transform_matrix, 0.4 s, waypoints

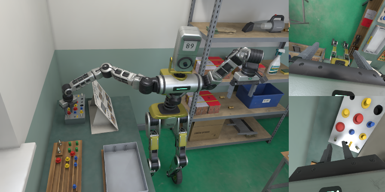R -96 -740 109, -11 -8 -99, -57 82 0, 32. L 437 160 546, 0 0 -100, 0 -100 0, 110. Base. Camera 1209 -538 1109, -80 21 -56, 21 97 7
right matrix: -0.815 -0.568 -0.115 -0.096 -0.562 0.823 -0.082 -0.740 0.141 -0.002 -0.990 0.109; gripper: 0.032
left matrix: 1.000 0.000 0.000 0.437 0.000 -1.000 0.001 0.160 0.000 -0.001 -1.000 0.546; gripper: 0.110
base: 0.000 0.000 0.000

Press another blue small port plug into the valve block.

right matrix: -0.932 -0.362 0.010 0.056 -0.362 0.932 -0.005 -0.724 -0.007 -0.008 -1.000 0.108
